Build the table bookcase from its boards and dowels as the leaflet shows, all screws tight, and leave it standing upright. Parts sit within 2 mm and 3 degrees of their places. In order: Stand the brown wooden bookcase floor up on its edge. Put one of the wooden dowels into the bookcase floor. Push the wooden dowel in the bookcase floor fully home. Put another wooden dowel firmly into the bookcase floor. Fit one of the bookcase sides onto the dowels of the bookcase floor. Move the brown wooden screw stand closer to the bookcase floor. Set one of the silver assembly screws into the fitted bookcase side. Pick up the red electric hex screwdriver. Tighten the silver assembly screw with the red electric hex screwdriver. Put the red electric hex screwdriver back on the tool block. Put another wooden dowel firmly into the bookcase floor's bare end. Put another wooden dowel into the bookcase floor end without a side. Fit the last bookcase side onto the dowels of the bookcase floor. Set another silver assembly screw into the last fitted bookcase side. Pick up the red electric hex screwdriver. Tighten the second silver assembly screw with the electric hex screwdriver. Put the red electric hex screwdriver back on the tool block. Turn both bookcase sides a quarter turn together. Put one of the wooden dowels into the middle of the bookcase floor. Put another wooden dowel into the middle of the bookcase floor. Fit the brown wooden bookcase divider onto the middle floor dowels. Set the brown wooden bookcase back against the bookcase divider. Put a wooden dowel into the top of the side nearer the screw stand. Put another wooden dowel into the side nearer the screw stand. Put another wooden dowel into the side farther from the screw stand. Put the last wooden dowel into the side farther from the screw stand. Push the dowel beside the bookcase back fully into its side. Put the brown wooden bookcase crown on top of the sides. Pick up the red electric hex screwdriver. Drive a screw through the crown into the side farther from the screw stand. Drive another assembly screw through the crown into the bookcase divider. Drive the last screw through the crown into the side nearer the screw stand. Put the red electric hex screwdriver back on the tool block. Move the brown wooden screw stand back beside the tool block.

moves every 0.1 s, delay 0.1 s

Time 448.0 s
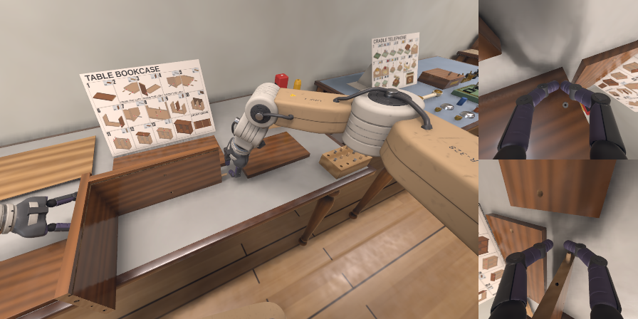C545 R492619362473591533537541417017t500484646i500517646e559544317 L402617318555567550462466586000t500509642i500497644e361549229 E488544

Lt500467476i500542457
Lt500474482i500537467
Lt500481487i500531475
Lt500487492i500524483
Lt500493496i500516490
Lt500499499i500508496
Lt500504502i500499502
Lt500505502i500497502
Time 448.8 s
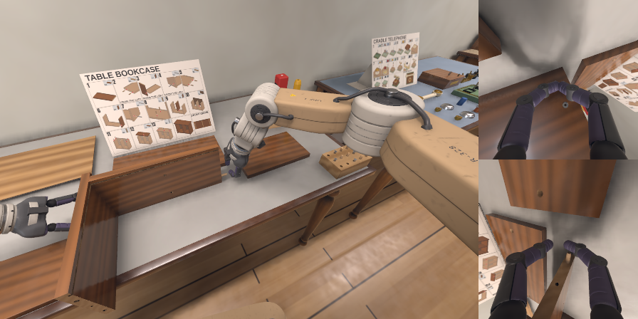C545 R492619362473591533537541417017t500484646i500517646e559544317 L402617318555567550462466586000t500508641i500496644e361549229 E488544

hold
Lt500495499i500507497
Lt500478489i500529480
Lt500467478i500543460
Lt500472480i500539464
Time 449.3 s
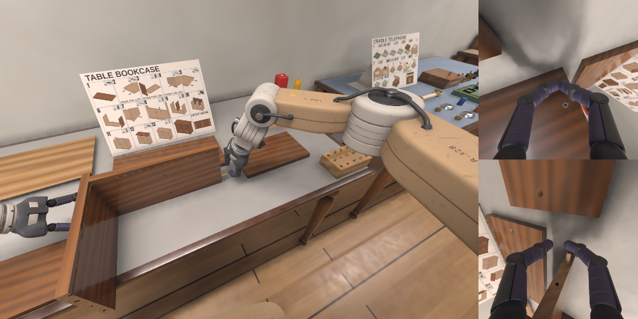C545 R492619362473591533537541417017t500484646i500517646e559544317 L402617318555567550462466586000t500507642i500497644e361549229 E488544

Lt500479486i500533473
Lt500485491i500526482
Lt500492495i500518489
Lt500498498i500510495
Lt500504501i500500501
Lt500505502i500497502
hold
